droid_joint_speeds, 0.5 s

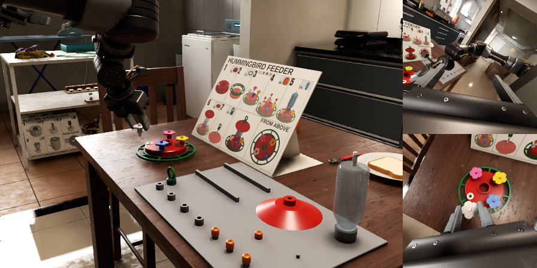R joints 80 16 -102 84 -50 -33 -48, 652 -74 102, 53 15 -84, 28 -96 0, 35. L joints 37 38 -13 129 -58 14 -82, 443 98 411, 11 -99 -7, -92 -13 36, 110. Torso joints 763. Base. Camera -30 -921 422, 71 63 -31, 67 -75 0

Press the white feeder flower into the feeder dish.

[-0.02, -0.06, -0.01, -0.19, 0.09, 0.08, -0.12, 0.99, 0.00, 0.00, 0.00, -0.01, 0.00, 0.01, -0.01, 0.00, 0.000, 0.000, 0.000, 0.000]
